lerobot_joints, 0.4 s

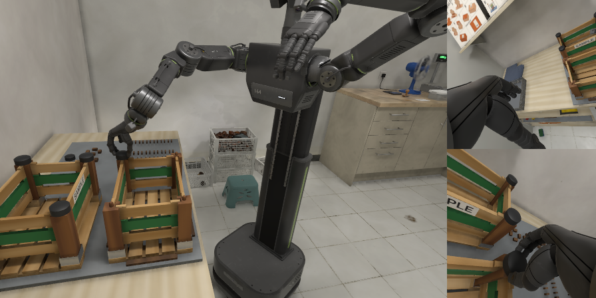R joints 95 5 -126 47 81 -79 107, 672 -157 195, -3 -4 -100, 48 -88 2, 32, tips 11 17 104, 20 61 105, 5 61 105, -8 36 47, -18 35 43. L joints -12 128 32 108 108 -62 39, 490 289 499, 0 0 -100, -100 0 0, 81, tips 13 10 103, 18 -89 104, 3 -90 105, -11 -90 102, -24 -88 86. Torso joints 836. Base. Camera 978 571 570, -66 -62 -42, -71 71 7
{"right_j1.pos": 94.8, "right_j2.pos": 4.6, "right_j3.pos": -126.0, "right_j4.pos": 47.2, "right_j5.pos": 81.1, "right_j6.pos": -79.2, "right_j7.pos": 106.9, "right_grip.pos": 40, "right_thumb_x.pos": 10.5, "right_thumb_y.pos": 16.7, "right_thumb_z.pos": 104.2, "right_index_x.pos": 20.1, "right_index_y.pos": 60.9, "right_index_z.pos": 105.2, "right_middle_x.pos": 4.9, "right_middle_y.pos": 61.4, "right_middle_z.pos": 104.8, "right_ring_x.pos": -8.2, "right_ring_y.pos": 36.4, "right_ring_z.pos": 47.3, "right_little_x.pos": -18.4, "right_little_y.pos": 34.6, "right_little_z.pos": 43.1, "left_j1.pos": -12.1, "left_j2.pos": 127.8, "left_j3.pos": 32.3, "left_j4.pos": 108.0, "left_j5.pos": 107.8, "left_j6.pos": -62.0, "left_j7.pos": 39.0, "left_grip.pos": 100, "left_thumb_x.pos": 12.6, "left_thumb_y.pos": 10.3, "left_thumb_z.pos": 103.3, "left_index_x.pos": 17.7, "left_index_y.pos": -89.0, "left_index_z.pos": 104.3, "left_middle_x.pos": 3.4, "left_middle_y.pos": -89.5, "left_middle_z.pos": 105.2, "left_ring_x.pos": -10.6, "left_ring_y.pos": -90.1, "left_ring_z.pos": 102.1, "left_little_x.pos": -23.7, "left_little_y.pos": -87.9, "left_little_z.pos": 85.7, "t1.pos": 836.5, "forward.pos": 0.0, "left.pos": 0.0, "turn_left.pos": 0.0}

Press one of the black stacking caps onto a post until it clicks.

{"right_j1.pos": 91.3, "right_j2.pos": 3.2, "right_j3.pos": -126.0, "right_j4.pos": 42.9, "right_j5.pos": 80.2, "right_j6.pos": -77.5, "right_j7.pos": 105.9, "right_grip.pos": 19, "right_thumb_x.pos": 15.8, "right_thumb_y.pos": 56.1, "right_thumb_z.pos": 87.2, "right_index_x.pos": 17.7, "right_index_y.pos": 40.2, "right_index_z.pos": 99.1, "right_middle_x.pos": 4.3, "right_middle_y.pos": 40.3, "right_middle_z.pos": 95.8, "right_ring_x.pos": -8.2, "right_ring_y.pos": 36.4, "right_ring_z.pos": 47.9, "right_little_x.pos": -18.1, "right_little_y.pos": 34.6, "right_little_z.pos": 43.1, "left_j1.pos": -13.1, "left_j2.pos": 128.5, "left_j3.pos": 32.5, "left_j4.pos": 107.1, "left_j5.pos": 108.0, "left_j6.pos": -61.6, "left_j7.pos": 38.8, "left_grip.pos": 100, "left_thumb_x.pos": 12.6, "left_thumb_y.pos": 10.3, "left_thumb_z.pos": 103.3, "left_index_x.pos": 17.7, "left_index_y.pos": -89.0, "left_index_z.pos": 104.3, "left_middle_x.pos": 3.4, "left_middle_y.pos": -89.5, "left_middle_z.pos": 105.2, "left_ring_x.pos": -10.6, "left_ring_y.pos": -90.1, "left_ring_z.pos": 102.1, "left_little_x.pos": -23.7, "left_little_y.pos": -87.9, "left_little_z.pos": 85.7, "t1.pos": 836.0, "forward.pos": 0.0, "left.pos": -0.3, "turn_left.pos": 0.0}
